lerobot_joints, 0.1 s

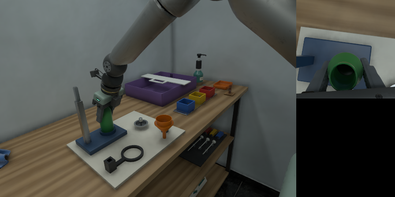R joints -14 43 -3 86 4 28 -4, 702 145 102, 39 9 -92, 22 -98 0, 51. Torso joints 500. Base. Camera 146 463 418, 65 -66 -38, -73 -68 -6
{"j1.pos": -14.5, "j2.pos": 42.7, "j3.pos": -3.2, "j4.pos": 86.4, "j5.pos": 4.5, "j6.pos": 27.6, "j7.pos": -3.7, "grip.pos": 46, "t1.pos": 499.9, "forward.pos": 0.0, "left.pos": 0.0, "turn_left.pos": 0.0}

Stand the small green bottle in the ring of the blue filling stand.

{"j1.pos": -14.0, "j2.pos": 42.7, "j3.pos": -2.6, "j4.pos": 86.4, "j5.pos": 4.8, "j6.pos": 27.5, "j7.pos": -4.0, "grip.pos": 67, "t1.pos": 499.9, "forward.pos": 0.0, "left.pos": -0.3, "turn_left.pos": 0.0}
